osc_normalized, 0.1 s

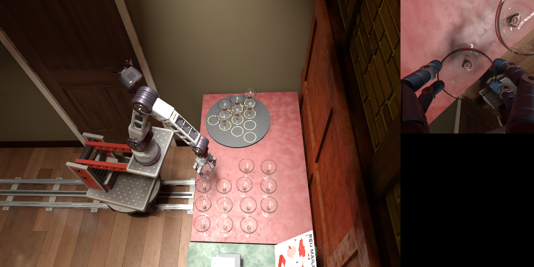R 706 -29 108, 0 0 -100, -58 -81 0, 76, tips 18 -46 147, 18 46 147, -18 45 147, -18 -48 147. Base. Camera 1168 -876 1852, -27 50 -82, 95 28 -13

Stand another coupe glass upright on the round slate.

[0.000, 0.000, 0.000, 0.000, 0.000, 0.000, 0.07, 0.000, 0.022, -0.006, 0.000, -0.030, -0.006, 0.000, -0.032, -0.006, 0.000, 0.029, -0.006, 0.000, 0.000, 0.000]
